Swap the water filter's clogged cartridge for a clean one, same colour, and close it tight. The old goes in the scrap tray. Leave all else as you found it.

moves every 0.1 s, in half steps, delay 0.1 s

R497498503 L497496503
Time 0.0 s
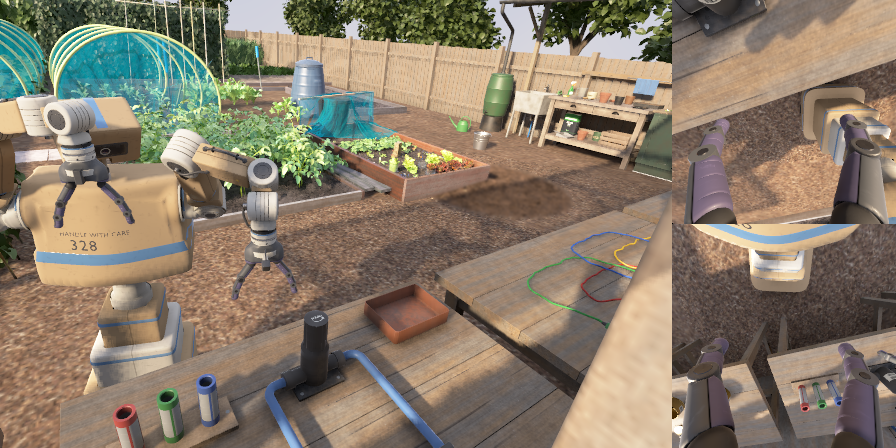C526 R366603451500600500596500527126t500426646i500574647e303554475 L463647451500600500404500473126t500575646i500426647e413567476

R497496503 L497494503
R497490503e503494497 L499490501e503500494
R496482501e503486497 L499482501e502496490
R496476501e503478497 L497474503e502488490
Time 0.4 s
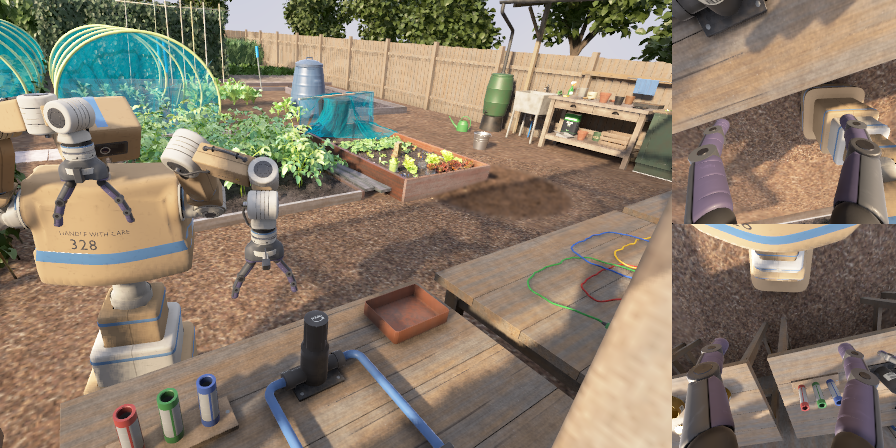C526 R366602451500600500596500527126t500426646i500574647e303554475 L464646451500600500404500473126t500575646i500426647e413567476

R497468503e504472499 L496468501e503480492
R497462503e504466499 L496460501e505474493
R497456503e504462499 L497454503e504468496
R496448501e503462497 L497448503e506464497
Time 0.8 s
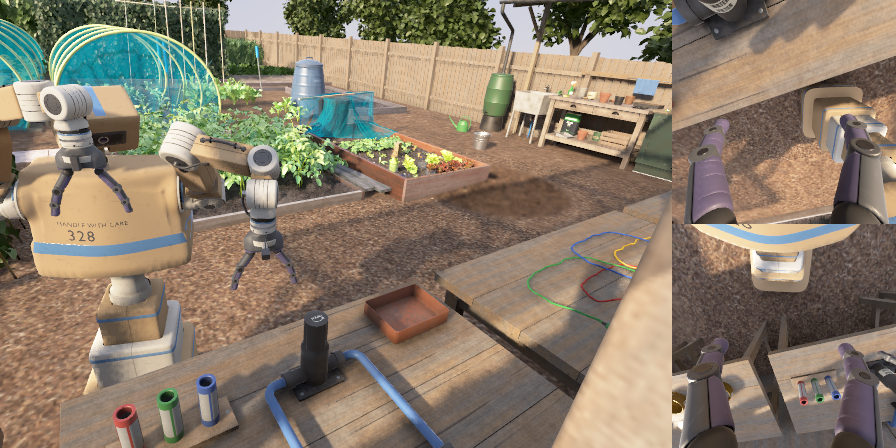C526 R366595451500600500596500527126t500426646i500574647e303547476 L463638451500600500404500473126t500575646i500426647e413562475

R496446501e504462496 L499444501e507464499
R497450503e504462496 L499450501e507464499
R497456503e504462499 L497456503e506464497
R497454500e504462499 L497454503e504464499
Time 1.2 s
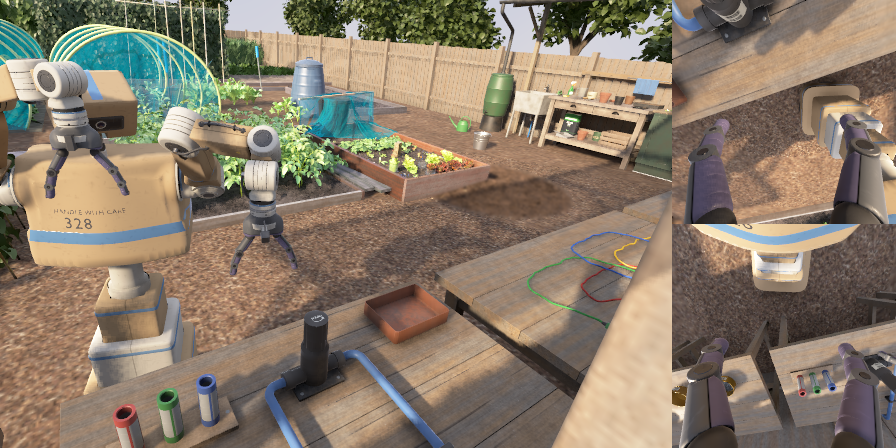C526 R366584451500600500596500527126t500426646i500574647e303539476 L463627451500600500404500473126t500575646i500426647e414554474

R496458501e503464497 L497458503e504468496
R497458503e503464497 L499458501e504468496
R497458503e504462496 L497456500e504464499
R496458501e503460497 L496456501e503464497
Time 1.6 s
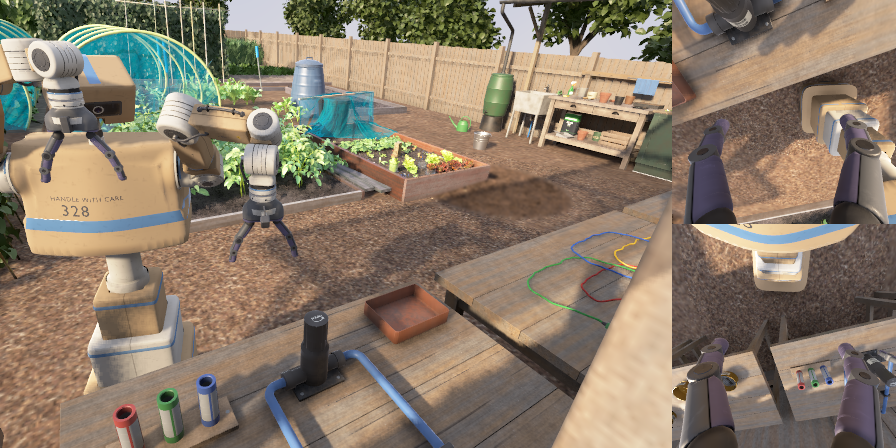C526 R366575451500600500596500527126t500426646i500574647e304530476 L464618451500600500404500473126t500575646i500426647e414546474

R496456501e503460497 L497454503e504464496
R496456501e503460497 L497456503e504464496
R497456503e504460496 L497456503e504462499
R497454503e504460496 L497452503e504460499
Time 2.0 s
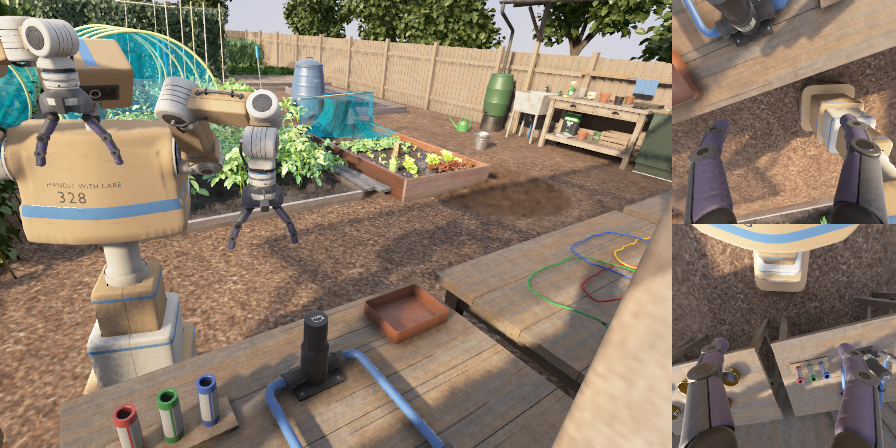C526 R366565451500600500596500527126t500426646i500574647e304520476 L463609451500600500404500473126t500575646i500426647e414538473

R496456501e503460497 L497454503e504462499
R496456501e503462497 L497454503e504462499
R497458503e504464496 L496456501e504462499
R497458503e504462496 L497458500e504462499
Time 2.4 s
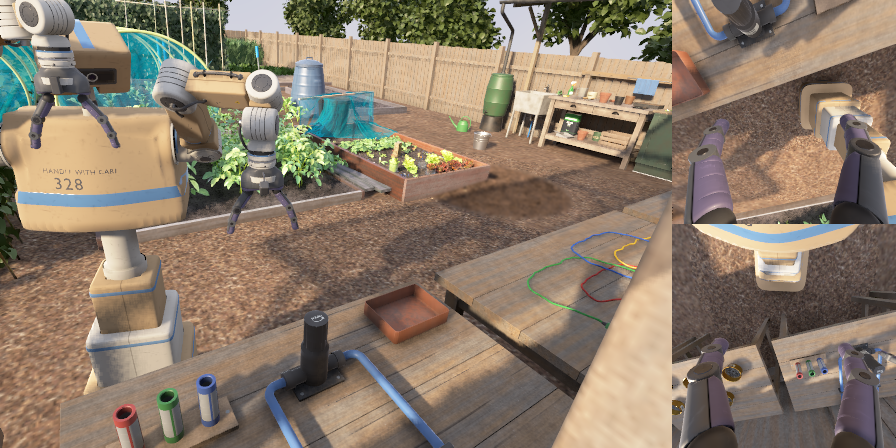C526 R366556451500600500596500527126t500426646i500574647e304511476 L463600451500600500404500473126t500575646i500426647e414529473

R496458501e504462496 L499458501e504462499
R496454501e504462496 L497454503e504458502
R497458503e503462497 L496456504e503460500
R497456503e503460497 L497454503e503460500
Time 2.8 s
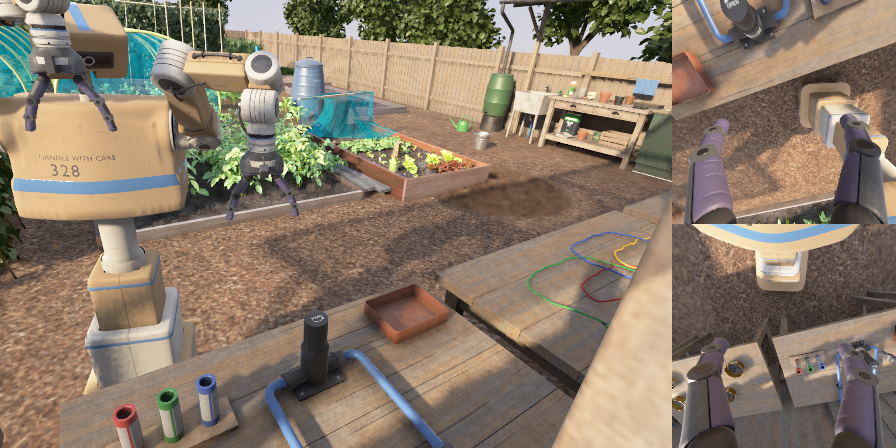C526 R366547451500600500596500527126t500426646i500574647e304502476 L464591451500600500404500473126t500575646i500426647e414520474

R496456501e504460496 L497456503e504460499
R496456501e504462496 L496456501e506460500
R497456503e504462496 L496456501e504460502
R497456503e504462496 L497454503e504460502
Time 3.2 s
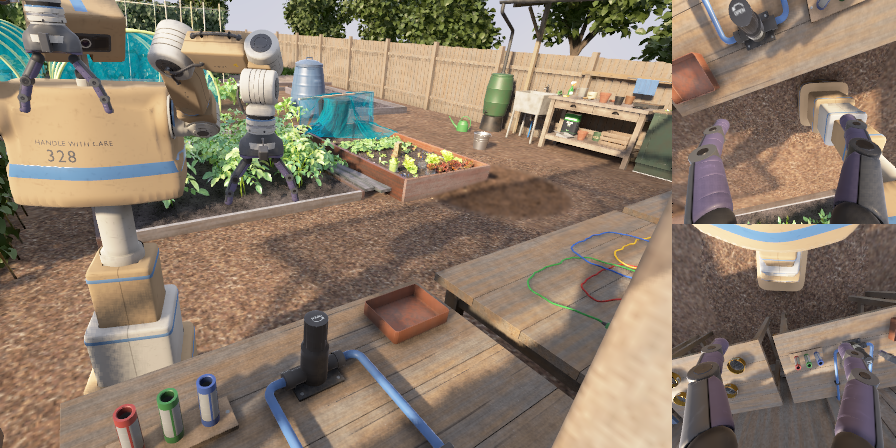C526 R366538451500600500596500527126t500426646i500574647e304493476 L463581451500600500404500473126t500575646i500426647e414511474

R496456501e503462497 L497454503e504460499
R494456503e502460496 L497454503e504460499
R496456504e502460496 L497456503e504460499
R497456503e504462496 L496456501e504460499
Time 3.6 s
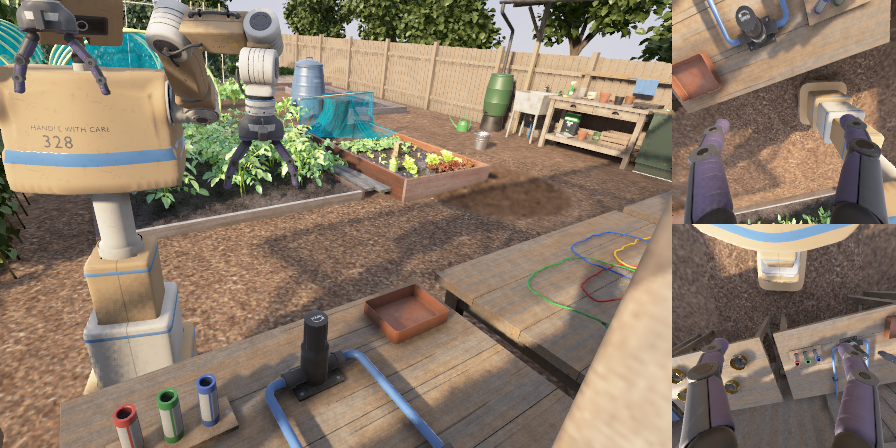C526 R366528451500600500596500527126t500426646i500574647e304484477 L464572451500600500404500473126t500575646i500426647e414501474

R496458501e504462496 L496458501e504460499
R496464501e503462497 L497462503e503464497
R496470501e501462499 L497468503e502468496
R496478504e503474497 L496478504e502478496
